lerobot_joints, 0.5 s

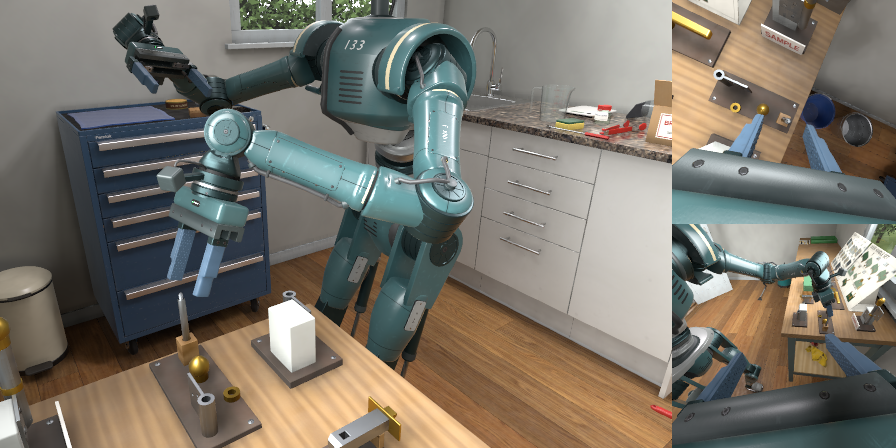R joints 65 31 -38 91 -62 89 -59, 446 -51 346, -27 84 -47, 91 38 16, 110. L joints 42 49 -32 102 -136 95 48, 535 347 140, 40 14 -91, 34 -94 0, 56. Torso joints 451. Base. Camera 631 986 479, -42 -82 -38, -89 45 0
{"right_j1.pos": 65.1, "right_j2.pos": 30.8, "right_j3.pos": -38.2, "right_j4.pos": 90.7, "right_j5.pos": -61.9, "right_j6.pos": 89.1, "right_j7.pos": -58.6, "right_grip.pos": 100, "left_j1.pos": 42.0, "left_j2.pos": 48.9, "left_j3.pos": -32.5, "left_j4.pos": 102.0, "left_j5.pos": -136.4, "left_j6.pos": 94.9, "left_j7.pos": 48.4, "left_grip.pos": 51, "t1.pos": 450.7, "forward.pos": 0.0, "left.pos": 0.0, "turn_left.pos": 0.0}

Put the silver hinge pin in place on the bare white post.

{"right_j1.pos": 65.2, "right_j2.pos": 30.8, "right_j3.pos": -38.2, "right_j4.pos": 90.6, "right_j5.pos": -61.9, "right_j6.pos": 89.1, "right_j7.pos": -58.6, "right_grip.pos": 100, "left_j1.pos": 39.9, "left_j2.pos": 47.7, "left_j3.pos": -34.4, "left_j4.pos": 100.4, "left_j5.pos": -139.0, "left_j6.pos": 91.6, "left_j7.pos": 48.4, "left_grip.pos": 29, "t1.pos": 450.7, "forward.pos": 0.0, "left.pos": 0.0, "turn_left.pos": 0.0}
